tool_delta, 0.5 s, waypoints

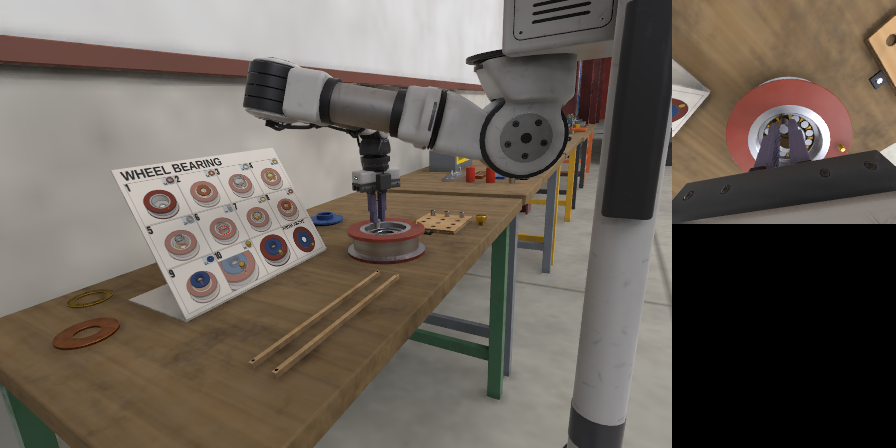R 88 244 963, 0 100 1, 90 0 44, 13. Base. Camera 324, -2 25 97, 100 7 0

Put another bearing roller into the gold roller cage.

R501501511500500499497 B500500500
